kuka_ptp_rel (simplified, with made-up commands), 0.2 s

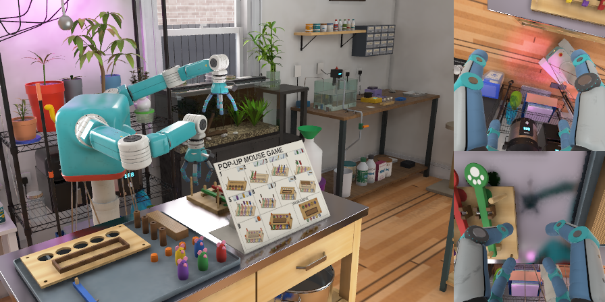R joints 59 74 -48 115 -89 96 63, 410 -333 1052, 1 0 -100, -98 19 -1, 59, tips 0 -36 123, 36 0 123, 0 36 123, -36 0 123. L joints 107 29 -71 53 -77 105 -42, 542 95 1226, 0 0 -100, 0 -100 0, 126, tips 0 73 123, 73 0 123, 0 -73 123, -73 0 123. Torso joints 512. Base. Camera 352 -1855 1625, 11 95 -29, 99 -12 -2

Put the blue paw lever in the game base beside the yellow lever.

R: PTP_REL {A1 -6.10, A2 9.22, A3 2.73, A4 6.43, A5 2.37, A6 -4.33, A7 -2.37}
R: GRIP(59.1)
L: PTP_REL {A1 -0.01, A2 -0.03, A3 -0.01, A4 -0.08, A5 -0.01, A6 0.00, A7 -0.06}
